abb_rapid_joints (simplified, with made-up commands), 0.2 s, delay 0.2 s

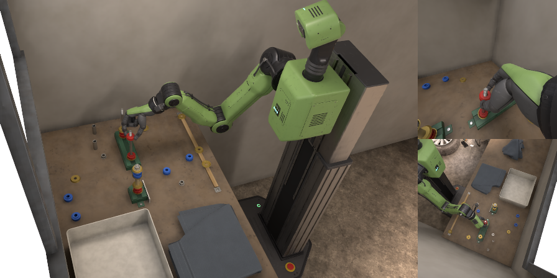R joints 24 9 114 -94 53, 591 -207 957, 32 34 -88, 72 -70 0, 14, tips 15 28 124, 16 68 125, 6 45 63, -10 43 56. Torso joints 687. Base. Camera 811 847 2109, -31 -61 -73, -93 34 11
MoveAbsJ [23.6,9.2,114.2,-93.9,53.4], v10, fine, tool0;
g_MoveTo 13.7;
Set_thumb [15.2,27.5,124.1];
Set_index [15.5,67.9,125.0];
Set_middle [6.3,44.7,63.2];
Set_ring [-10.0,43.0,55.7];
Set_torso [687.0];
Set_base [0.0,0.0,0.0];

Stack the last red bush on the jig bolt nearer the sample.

MoveAbsJ [16.0,8.6,107.7,-79.6,53.7], v300, fine, tool0;
g_MoveTo 0.0;
Set_thumb [16.2,36.6,121.8];
Set_index [16.7,58.1,122.7];
Set_middle [6.3,44.2,63.5];
Set_ring [-10.0,42.6,56.1];
